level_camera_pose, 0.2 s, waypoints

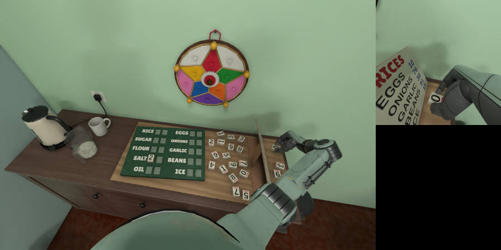R 473 745 501, -35 93 15, 37 -1 93, 12, tips 19 33 149, 21 77 150, 9 52 80, -13 50 71. Base. Head -16 49. Camera 832, 0 75 66, 100 0 0
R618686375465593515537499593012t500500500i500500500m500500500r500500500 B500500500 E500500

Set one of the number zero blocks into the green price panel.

R616677376465592517544500590000t501513496i502487496m500501497r500501497
